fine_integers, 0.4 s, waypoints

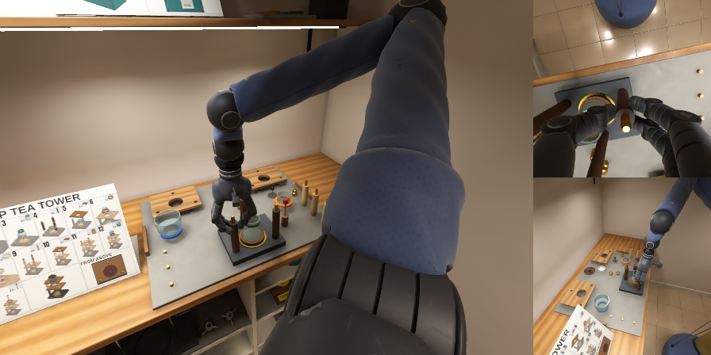R 441 -529 964, 1 1 -100, 77 64 1, 14, tips 0 -18 176, 15 18 177, -15 19 178. Base. Head -62 32. Camera 95 -88 1483, 40 -75 -53, -88 -47 0
44126,-52859,96396,13276,28442,216,1412,0,-1830,17593,1517,1799,17714,-1517,1865,17788,0,0,0,-10826,5574

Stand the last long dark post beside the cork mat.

44102,-52883,95536,13282,28452,56,79,0,-1006,17285,1517,1263,17513,-1517,1046,17485,40,87,10,-10801,5582
